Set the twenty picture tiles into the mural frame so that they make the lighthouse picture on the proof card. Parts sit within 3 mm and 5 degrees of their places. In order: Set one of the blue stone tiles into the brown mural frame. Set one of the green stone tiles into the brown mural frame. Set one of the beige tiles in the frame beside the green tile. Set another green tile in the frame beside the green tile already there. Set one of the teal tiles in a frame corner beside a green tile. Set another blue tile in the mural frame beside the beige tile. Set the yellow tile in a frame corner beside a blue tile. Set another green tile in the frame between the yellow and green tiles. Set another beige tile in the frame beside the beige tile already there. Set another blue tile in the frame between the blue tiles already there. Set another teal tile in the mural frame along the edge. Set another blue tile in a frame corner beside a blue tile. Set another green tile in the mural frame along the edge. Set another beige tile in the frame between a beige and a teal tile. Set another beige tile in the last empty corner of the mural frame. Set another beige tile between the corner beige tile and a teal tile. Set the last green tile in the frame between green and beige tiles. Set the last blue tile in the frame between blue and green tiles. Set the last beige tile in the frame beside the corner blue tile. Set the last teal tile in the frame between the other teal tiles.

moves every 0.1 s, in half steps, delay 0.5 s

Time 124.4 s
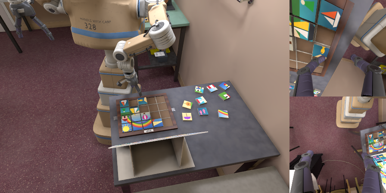C548 R381606434500600500599500485126t500426646i500574647e357541484 L489698437516598513443499582068t500543646i500458647e520600425

L626502519486418487500e612498575
L630504520486416485500e602500586
L628502519486416485500e592502595
L628500519486416485500
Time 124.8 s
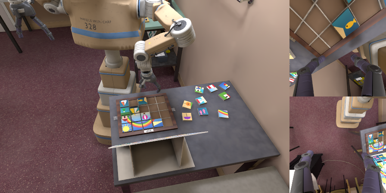C548 R382606434500600500599500485126t500426646i500574647e357541484 L514698440516598513409510540068t500543646i500458647e543601430

L626500519486420485500
L628498519486418485500
L627496517484418486500
L625496517484418486500
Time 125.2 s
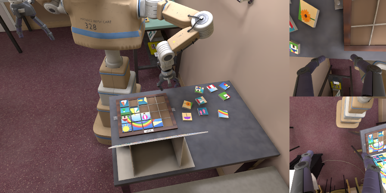C548 R382606434500600500599500485126t500426646i500574647e357541484 L541700444517598514404520479068t500543646i500458647e567601446

L629496518485418483500
L631496516485416483500
L629498516485418483500
L627498517485418483500
